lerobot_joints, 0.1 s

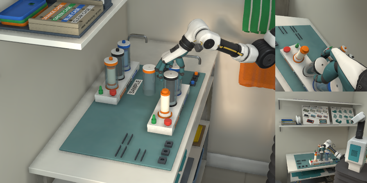R joints 22 10 97 -2 -83 17, 539 -321 989, 0 -1 -100, 95 -31 1, 61, tips 15 9 124, 24 85 126, 6 85 125, -10 40 64, -21 39 58. Torso joints 456. Base. Camera 1284 1124 1889, -33 -79 -51, -92 39 -1
{"j1.pos": 21.6, "j2.pos": 10.0, "j3.pos": 96.8, "j4.pos": -1.8, "j5.pos": -82.8, "j6.pos": 16.9, "grip.pos": 63, "thumb_x.pos": 15.2, "thumb_y.pos": 8.8, "thumb_z.pos": 124.4, "index_x.pos": 24.0, "index_y.pos": 84.7, "index_z.pos": 125.6, "middle_x.pos": 6.4, "middle_y.pos": 84.8, "middle_z.pos": 125.4, "ring_x.pos": -10.0, "ring_y.pos": 40.2, "ring_z.pos": 64.3, "little_x.pos": -21.2, "little_y.pos": 39.1, "little_z.pos": 58.3, "t1.pos": 455.7, "forward.pos": 0.0, "left.pos": 0.0, "turn_left.pos": 0.0}

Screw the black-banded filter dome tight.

{"j1.pos": 21.5, "j2.pos": 19.9, "j3.pos": 97.5, "j4.pos": 25.8, "j5.pos": -81.5, "j6.pos": -7.8, "grip.pos": 63, "thumb_x.pos": 14.9, "thumb_y.pos": 8.4, "thumb_z.pos": 124.4, "index_x.pos": 24.0, "index_y.pos": 84.5, "index_z.pos": 125.6, "middle_x.pos": 6.3, "middle_y.pos": 85.1, "middle_z.pos": 125.4, "ring_x.pos": -10.0, "ring_y.pos": 40.2, "ring_z.pos": 66.3, "little_x.pos": -20.7, "little_y.pos": 39.2, "little_z.pos": 58.8, "t1.pos": 455.7, "forward.pos": 0.1, "left.pos": 0.0, "turn_left.pos": 0.0}
